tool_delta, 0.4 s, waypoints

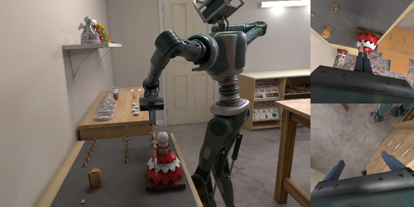R 453 120 1691, 0 100 0, -64 0 -77, 110. L -27 324 883, 3 66 -75, 100 0 5, 1. Base. Camera 1306, -1 26 96, 100 5 0

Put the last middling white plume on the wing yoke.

L500500510500500500499 B500500500
